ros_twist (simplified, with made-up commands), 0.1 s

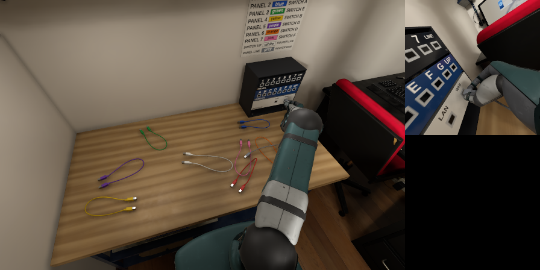R 700 -518 890, 96 -6 -26, -6 -100 1, 1, tips 14 35 124, 16 57 125, 6 45 63. Base. Head -15 49. Camera 13 153 1562, 64 -17 -75, -26 -97 0

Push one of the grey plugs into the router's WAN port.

twist: {linear: {x: 0.019, y: 0.000, z: -0.002}, angular: {x: 0.02, y: 0.01, z: 0.03}}
gripper: {position: 0.000}
thumb: {thumb_x: 0.000, thumb_y: 0.000, thumb_z: 0.000}
index: {index_x: 0.000, index_y: 0.000, index_z: 0.000}
middle: {middle_x: 0.000, middle_y: 0.000, middle_z: 0.000}
cmd_vel: {linear: {x: 0.000, y: 0.000}, angular: {z: 0.00}}
head: {pan: 0.00, tilt: 0.00}
